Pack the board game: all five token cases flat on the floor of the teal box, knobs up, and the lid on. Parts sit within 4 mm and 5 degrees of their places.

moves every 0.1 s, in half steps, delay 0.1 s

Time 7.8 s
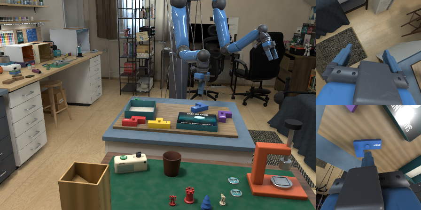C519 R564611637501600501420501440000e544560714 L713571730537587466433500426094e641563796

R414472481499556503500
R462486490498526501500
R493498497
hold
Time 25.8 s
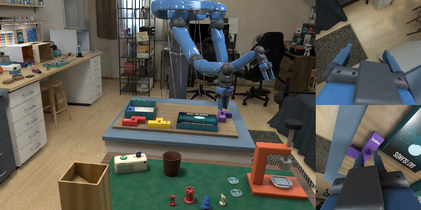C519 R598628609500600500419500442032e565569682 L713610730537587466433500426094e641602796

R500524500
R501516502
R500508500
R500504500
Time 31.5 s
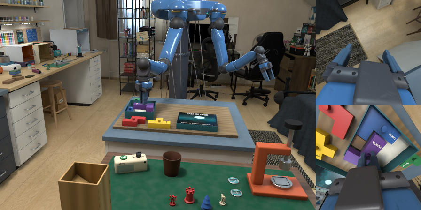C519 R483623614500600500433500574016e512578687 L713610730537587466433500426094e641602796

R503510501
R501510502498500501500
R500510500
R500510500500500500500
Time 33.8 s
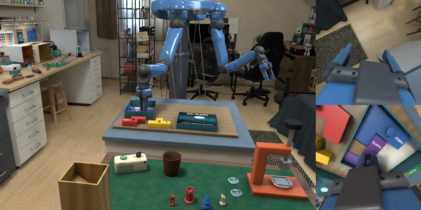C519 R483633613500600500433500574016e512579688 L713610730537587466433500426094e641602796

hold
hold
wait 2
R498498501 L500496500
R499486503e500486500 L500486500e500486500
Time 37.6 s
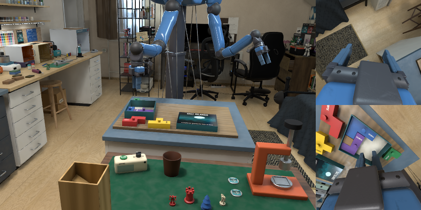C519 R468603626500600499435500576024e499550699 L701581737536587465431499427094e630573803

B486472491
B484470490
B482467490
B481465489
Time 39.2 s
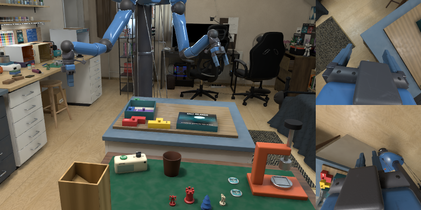C519 R367604635500600499447500585024e412550703 L613581711531587460421500438094e557573788

B477458487
B478459487
B478461487
B479463488
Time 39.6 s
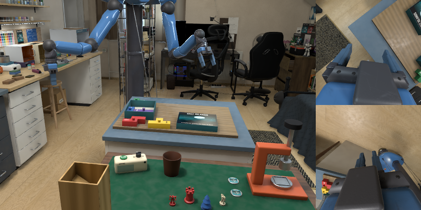C519 R336604641500600500451500587024e381550708 L586581705529587459419500442094e530573785

B480464489
B482466490
B483469490
B484472491
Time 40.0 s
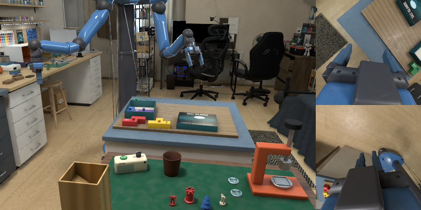C519 R314604646500600499454500589024e361550712 L566581703528587458417500445094e512573784

B486474491
B487476492
B489479494
B490483495
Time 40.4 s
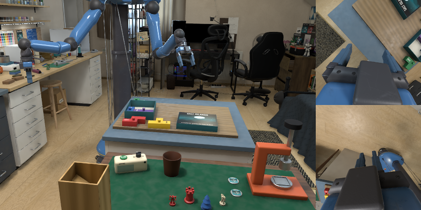C519 R298604651500600499456500590024e347550715 L551581701527587458415500447094e500573783

B492486495
B494489496
B496492498
hold
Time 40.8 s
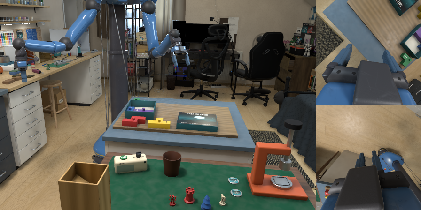C519 R291604653500600499457500590024e341550716 L545581700526587457415500448094e495573783

B500498500
B502496502
B503492506
B505488509
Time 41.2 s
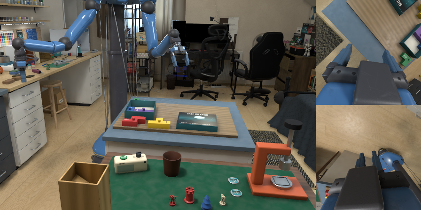C519 R291603652500600499456500590024e339550716 L544581700526587457415499447094e493573783

B507483512
B509477516
B511473520
B513469523
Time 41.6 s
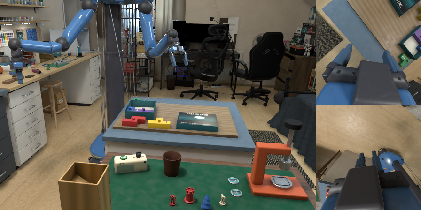C519 R291603640500600499452500588024e337550707 L542581699528587458417500444094e488573780

B515466525
B516462528
B518458531
B520454534
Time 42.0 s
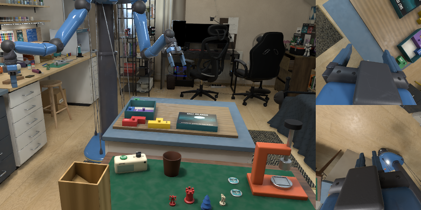C519 R293603614500600499444500583024e332550684 L537581697532587461423500436094e475573772

B522450536
B522448538
B524445541
B526443543
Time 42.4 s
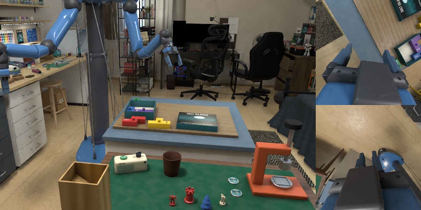C519 R298604587500600499436500577024e330550664 L532581694536587465430500429094e465573763

B527440544
R502500499 B527438546
B528436547
B529435548
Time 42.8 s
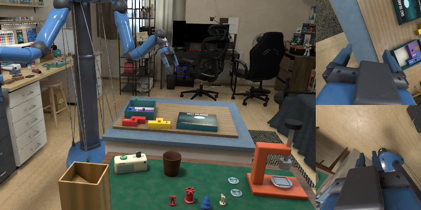C519 R309603551500600499426500567024e331550632 L527581689540587470441500420094e451573749

B530434549
B530433550
B530433549
B530433550
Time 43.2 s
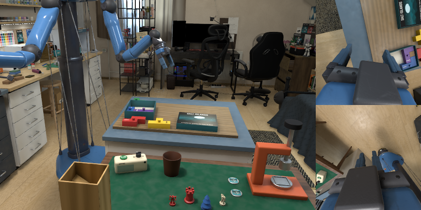C519 R330604508500600499416500554024e338550588 L520581681545587477455500411094e434573725

B530434550
B530434549
B529434548
B529435548
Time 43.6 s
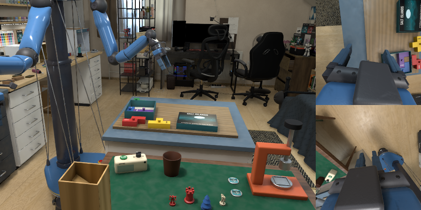C519 R350603478500600499409500542024e347550562 L517581675547587483467500406094e426573710

B528437547
B527439546
B526441544
B525443542
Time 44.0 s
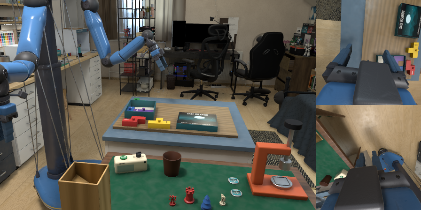C519 R381604446500600500404500527024e366550525 L513581667549587491483500402094e418573684

B524446540
B523448538
B521451536
B519455533
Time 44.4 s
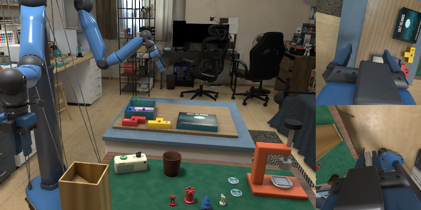C519 R406604426500600500401500516024e382550502 L512581661550587497494500400094e415573667

B518459530
B516462528
B514466525
B512470522
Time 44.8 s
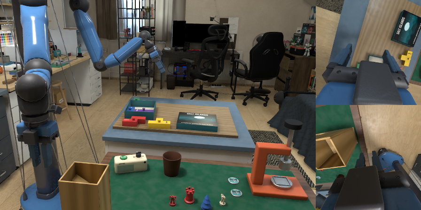C519 R426604413500600500400500507024e395550487 L511581656550587501503500400094e414573654

B511475519
B509479515
B507484512
B504488509
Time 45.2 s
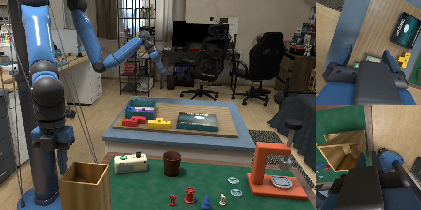C519 R436604407499600501400499503020e403551479 L511581653550587504508500400094e414573646

B503493506
hold
hold
hold
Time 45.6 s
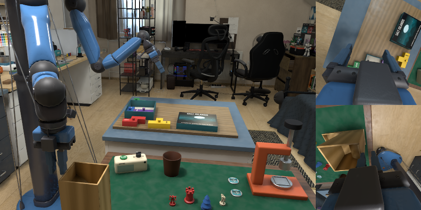C519 R436604407498600502400498502019e404551478 L510581653550586504509499400094e414573645

hold
hold
R507506496500500500500 L505504494501498502460 B500500500
R507506496 L500510483499494503460
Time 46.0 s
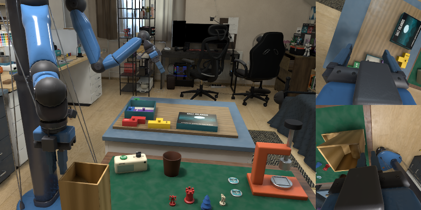C519 R436604407496600502400496503022e405551477 L510581653550586504509500400094e414573645

L494518470499486506460
L482528452500476510500
L469536434499466513460
L461544418496458515460
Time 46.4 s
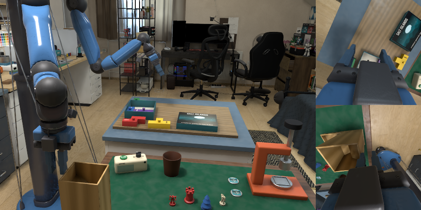C519 R436604407496600502400496503022e404551478 L506587644543590512527500404060e412574641

L460550409492454517472
L459554407492452517500
L459554407491452516500
L459552407488452515500
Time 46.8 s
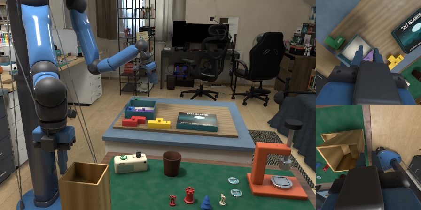C519 R436604407497600502400497503022e404551478 L497597626528594519555500417032e411574636

L458550406486450515500
L456550404485450513500
L456552407483452511500
L458552406483452511500
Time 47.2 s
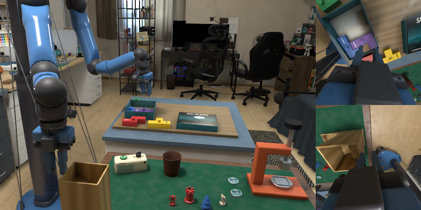C519 R436604407497600502400497503022e404551478 L487608606512598517582500443032e411573631

L458550406482452510500
L461546410483454507500
L465542420483458504500
L473534431485466503500
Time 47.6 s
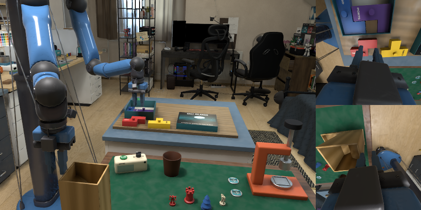C519 R436604407497600502400497503022e404551478 L477618587502600508597500475032e411572627

L478528447488474503500
L489518466491482501500
L496510481496490501500
L500506490497496499500
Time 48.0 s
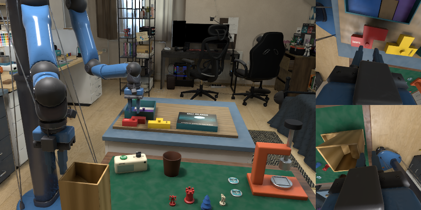C519 R436604407497600502400497503022e404551478 L473623577500600501600500493032e410572625

L501506494
hold
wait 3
L503502498
L507502496
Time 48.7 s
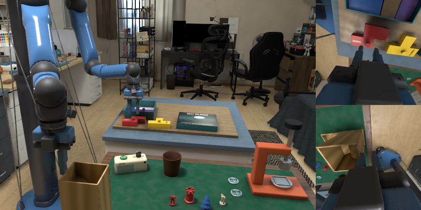C519 R436604407497600502400497503022e404551478 L472624577500600500600500493032e409572625

hold
hold
hold
L500510500
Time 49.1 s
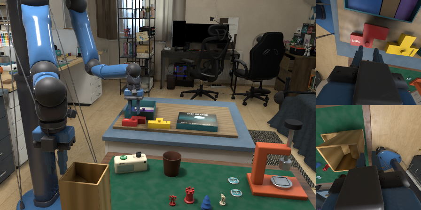C519 R436604407497600502400497503022e404551478 L473624576500600500600500493032e410572625

L498518504
L498526504501500502500
L500530500
L502530499
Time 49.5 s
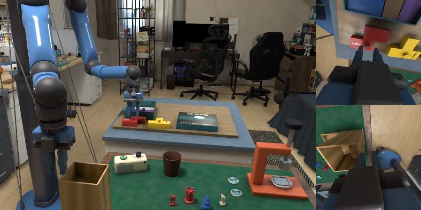C519 R436604407497600502400497503022e404551478 L472629577500600500600500493032e409573626

L502526499
L503518498
L503512498
hold
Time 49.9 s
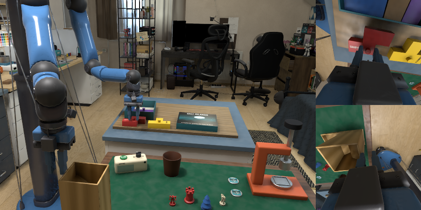C519 R436604407497600502400497503022e404551478 L472633578500600500600500493032e409573626

hold
L501500497500500500468
hold
hold
hold
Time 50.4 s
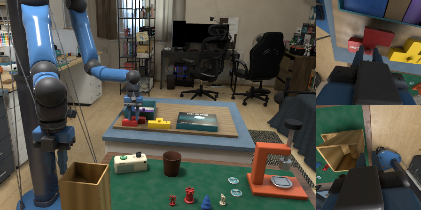C519 R436604407497600502400497503022e404551478 L472633578500600500600500493023e409573626

hold
L503502498
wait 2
L503482498
L503460498
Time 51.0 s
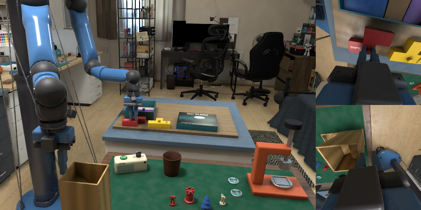C519 R436604407497600502400497503022e404551478 L472632577500600500600500493016e409573626

L503444498
L502440499
L501452509503510501500
L500470524503522501500
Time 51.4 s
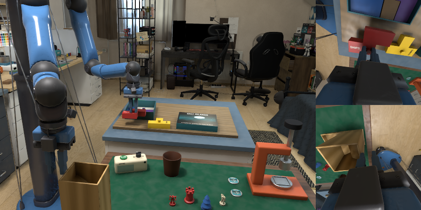C519 R436604407497600502400497503022e404551478 L472621578500600500600500492016e409573626

L496486544501536502500
L494496562500550500500
L492502578500562500500
L491502586501570502500
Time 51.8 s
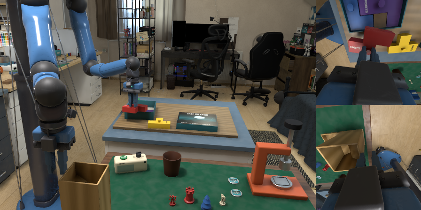C519 R436604407497600502400497503022e404551478 L470618592501600500590499456016e403575633

L490502589501574502500
L490500589503574501500
L490500589503572501500
L490500589503572501500
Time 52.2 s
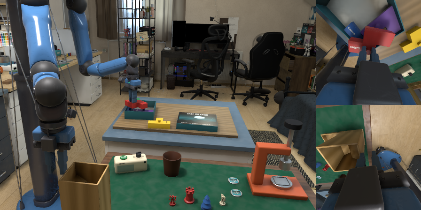C519 R436604407497600502400497503022e404551478 L468618612500600500552500415016e395577639

L491500583501570502500
L492500578501564502500
L495504564502552499500
L495510547502538499500
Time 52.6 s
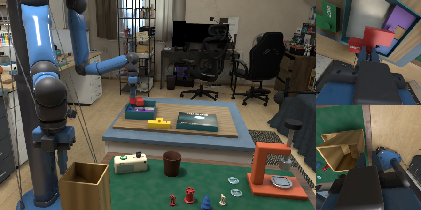C519 R436604407497600502400497503022e404551478 L465618629500600499508499400016e389577642

L499508527503524501500
L502504513503514501500
L503502505
L503502501500502500500
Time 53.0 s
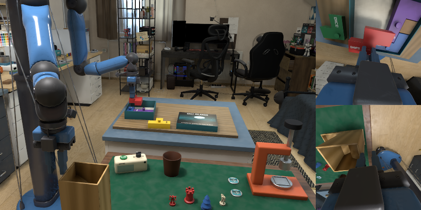C519 R436604407497600502400497503022e404551478 L465619634500600500495500400016e387577642

hold
L503502498
hold
hold
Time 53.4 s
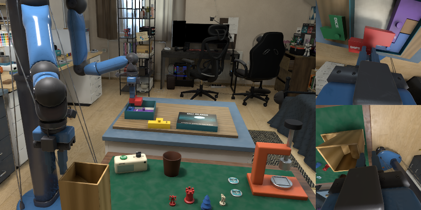C519 R436604407497600502400497503022e404551478 L465619634500600500495500400016e387577642

hold
L502502496
L501506497
L502508499501502502500
L502510499
L503510498500500500500
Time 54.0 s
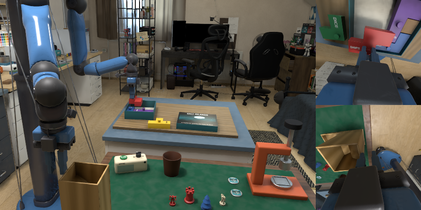C519 R436604407497600502400497503022e404551478 L465621634500600500494500400016e387577642

L502510499
L501508502
L501508502
L501510502
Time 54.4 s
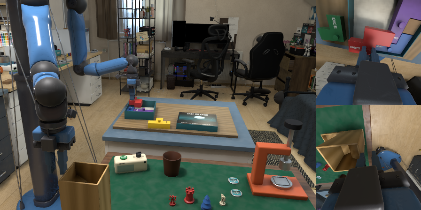C519 R436604407497600502400497503022e404551478 L464623635500600500494500400016e386577643

L503512501
L502512499
L503510498
L503510498
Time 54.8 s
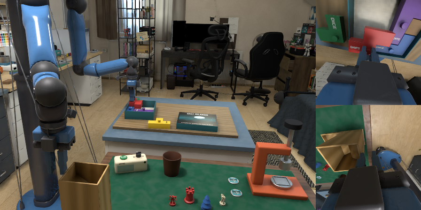C519 R436604407497600502400497503022e404551478 L464625635500600500494500400016e386577643

L503512498
L501512497
L501510497
L501510497
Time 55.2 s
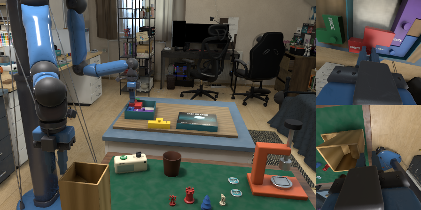C519 R436604407497600502400497503022e404551478 L464628635500600500494500400016e386577643

L502512496
L502512496
L502510496
L499510496
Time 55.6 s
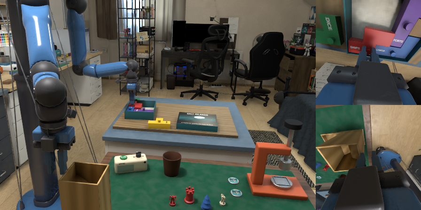C519 R436604407497600502400497503022e404551478 L464630635500600500494500400016e385577643

L499510496
L501508497
L501506497
L501504497
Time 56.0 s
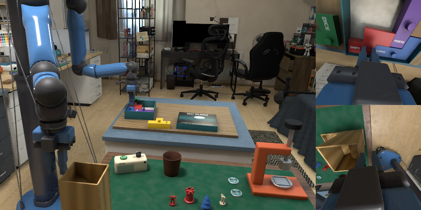C519 R436604407497600502400497503022e404551478 L464632634500600500494500400016e385577643

hold
hold
L501502497501500502510
L501502497501500502508
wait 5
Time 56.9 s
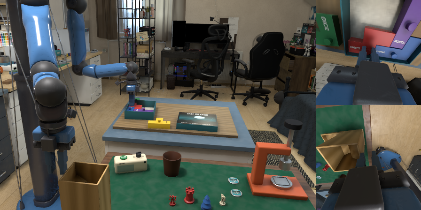C519 R436604407497600502400497503022e404551478 L464632634500600500495500400019e385577643

hold
hold
hold
L503480498
L504460499500502500500
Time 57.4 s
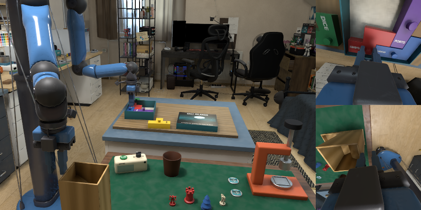C519 R436604407497600502400497503022e404551478 L464631634500600500494500400024e385577643

L505452504500510500500
L505458511500520500508
L506476520500534500500
L507492529501550502500
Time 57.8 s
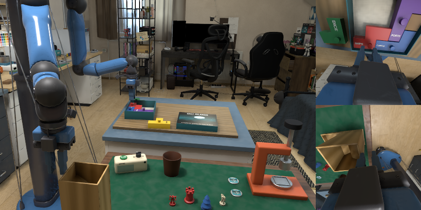C519 R436604407497600502400497503022e404551478 L464623636500600500483500401024e386577643

L508500536501562502500
L510502539500568500500
L511500541500570500500
L509500542500570500500
